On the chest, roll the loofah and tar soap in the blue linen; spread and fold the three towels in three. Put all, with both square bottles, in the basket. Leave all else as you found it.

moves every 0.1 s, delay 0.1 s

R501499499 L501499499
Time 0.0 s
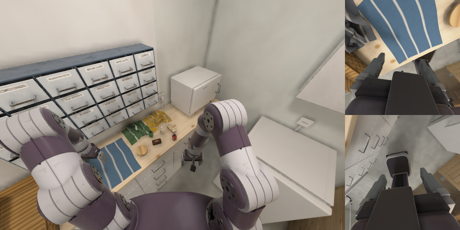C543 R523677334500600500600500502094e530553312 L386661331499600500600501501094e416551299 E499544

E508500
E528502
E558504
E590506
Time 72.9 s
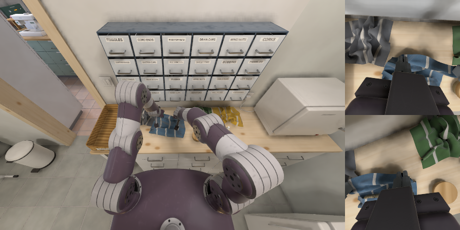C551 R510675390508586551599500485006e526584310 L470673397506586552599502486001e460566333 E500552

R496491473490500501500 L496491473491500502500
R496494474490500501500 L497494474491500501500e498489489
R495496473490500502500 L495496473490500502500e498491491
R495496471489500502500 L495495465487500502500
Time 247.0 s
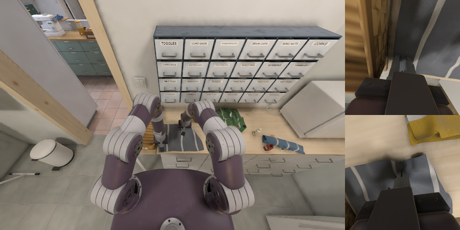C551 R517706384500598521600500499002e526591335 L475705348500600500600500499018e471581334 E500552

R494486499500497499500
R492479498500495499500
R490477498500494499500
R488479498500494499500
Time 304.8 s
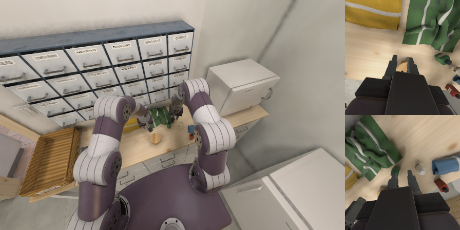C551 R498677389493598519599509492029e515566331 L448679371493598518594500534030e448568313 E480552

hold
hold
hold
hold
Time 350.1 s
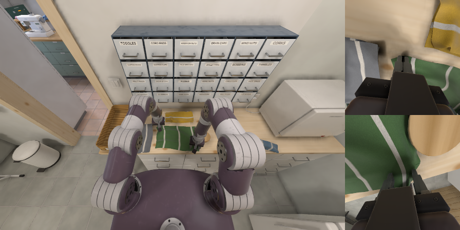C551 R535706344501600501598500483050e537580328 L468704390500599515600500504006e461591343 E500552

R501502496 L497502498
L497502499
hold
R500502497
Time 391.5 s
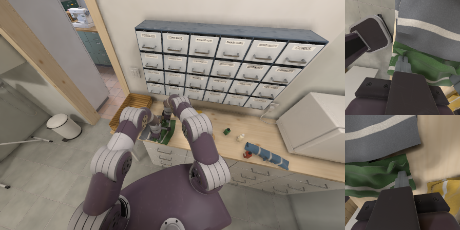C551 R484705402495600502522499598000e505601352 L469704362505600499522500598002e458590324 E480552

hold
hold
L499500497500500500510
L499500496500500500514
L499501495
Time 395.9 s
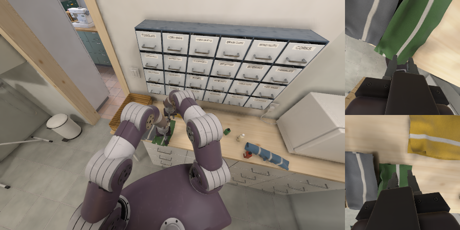C551 R491690402505598522600494504028e507585343 L480689358499599513600500504030e467575314 E480552

R503498499503513502500 L504498498502513500500
R503498499503513503500 L503498498502514500500
R503498500503513503506 L503498498502513499504
R502498499502510502500 L503499498501510499500
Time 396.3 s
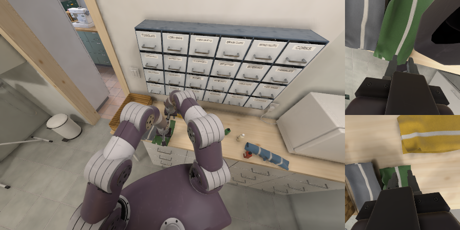C551 R493690402505597524599498486029e507585342 L482689357502599516599500486032e467574314 E480552

R501498499501506501500 L502499499501506500500
L500499499501503500500
hold
hold
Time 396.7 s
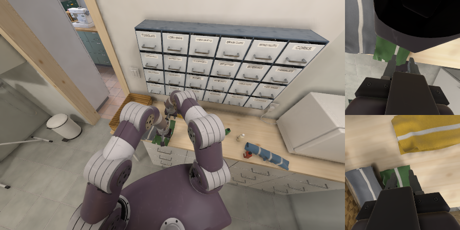C551 R493690402506597525598500478034e507585342 L482689357504598517597500477034e467574314 E480552

hold
R500501497498500502500 L499501497498500501500
R502505495495500504500 L497504496496500502500
R504510493491500505500 L495510496494500503500
R505514491489500507500 L494514496493500504500
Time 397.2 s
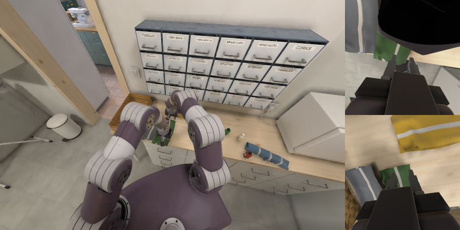C551 R494692401502598520598502478034e509586344 L482690357502599513597501478034e467576315 E480552

R504516492490499507500 L494516496494500504500
R503517494494499504500 L495517496496499503500
R502518495497500502500 L497518497
R500518496 L498518497
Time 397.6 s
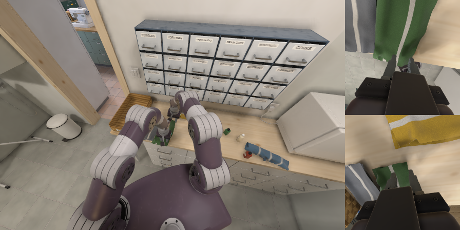C551 R496699398495600507597507478034e512591347 L480697355497600505597504478034e468582317 E480552

R500514497 L498515498500500500500
R500509498 L499509498
R500504499 L499504499
hold
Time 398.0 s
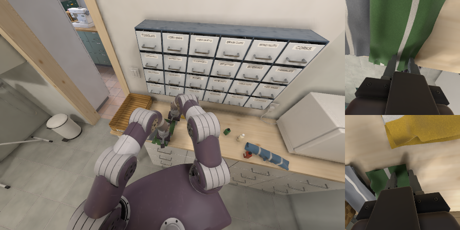C551 R496705398494600506597507478034e512596349 L479704355496600504597505478034e468587319 E480552

hold
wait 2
R499501500 L500501499
R499502500
hold
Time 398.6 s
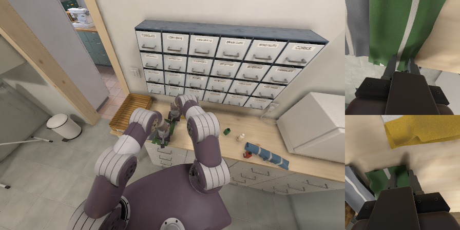C551 R496706398494600507597507478034e512596349 L479704355496600504597505478034e468588320 E480552

L499502499
hold
hold
R498502500500500500495 L498502499500500500495
R497502500 L497502500
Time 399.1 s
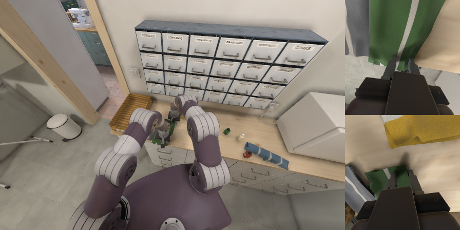C551 R496706399495600506597507478029e512597350 L479704356496600504597504478029e468588320 E480552

R497502500501500500495 L497501500500500500495
R497502499 L497501499
R497502499500500500496 L497501499500500500496
R497502499500500500493 L496501500500500500493
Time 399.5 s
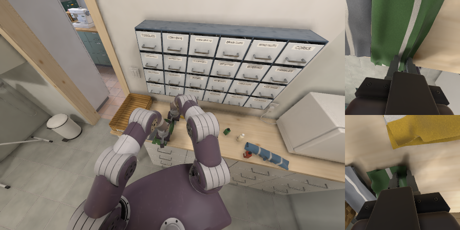C551 R495706399494600507597507478020e511597350 L478704356496600504597504478020e468588320 E480552

R497502499500500500494 L496501500501500500494
R497502499500500500493 L497501499501500500493
R497502499 L497502499
R497502499500500500496 L496502499500501500496
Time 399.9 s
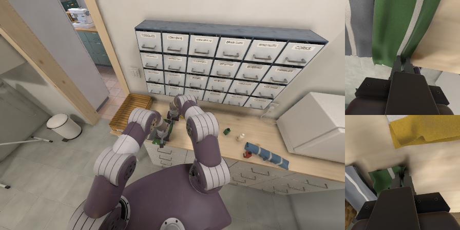C551 R494705399494600507597507478012e511597350 L477704356496600505597505478012e467587320 E480552

R497502499 L496502499
R497504499500500499497 L496502499500500500497
R497503499 L496502499
R498504499
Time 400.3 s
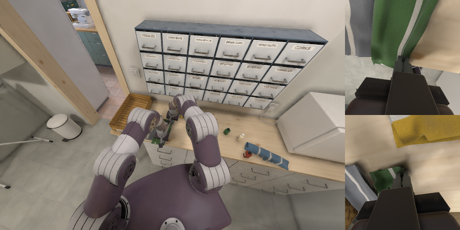C551 R493705400494600507597507478007e510597350 L476704357496600505597505478006e466588321 E480552

R498505499499500500497 L497502499
R499505499 L498502499499500500497
hold
hold
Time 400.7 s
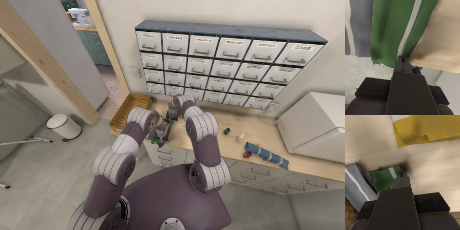C551 R492705400494600507597507478004e510597350 L476704357496600504597504477005e466588321 E480552

R500504499500500500497
hold
hold
R499500499 L498497499
R499495499500500499500 L498492499501500500500
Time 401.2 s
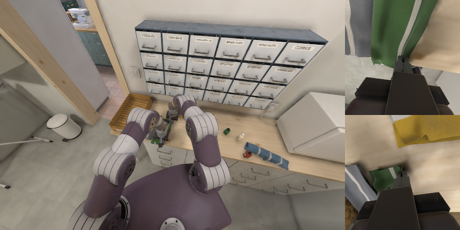C551 R492705400494600507597507478003e510597350 L476704357496600504597504477005e466588321 E480552

R498485499501500498500 L497484499
R496475499 L496477499501500500500
R494472499 L496473499
R493473500500501499500 L495473499
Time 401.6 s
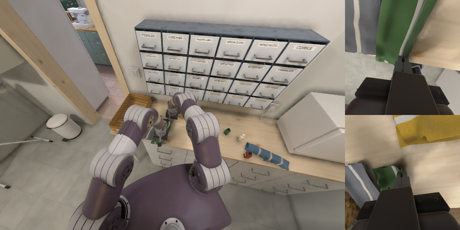C551 R492699399495600508597506479003e509592347 L475698356497600506597505477005e465582318 E480552

R493473501 L495474500
R492474502 L494474501
R491474501 L494475501
R491474501 L494475500
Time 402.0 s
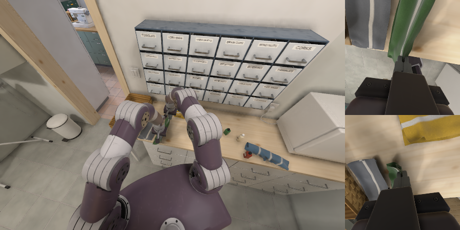C551 R488686400496600508597505478003e508583345 L472685357497600506597505477005e461571314 E480552

R492473501 L495474500
R492473501 L495474500
R492474501 L496474500
R492475501 L496474500
